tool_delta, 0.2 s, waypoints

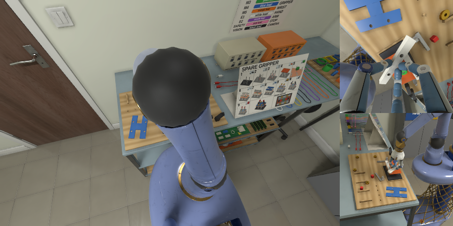R -42 591 383, 7 100 7, 71 -10 70, 13, tips 0 -19 146, 8 9 143, -8 10 143. Base. Head -15 57. Camera 728, 0 84 54, 100 0 0

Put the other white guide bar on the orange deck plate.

R480513501501503464487t500511495i497493497m503494497 B500500500
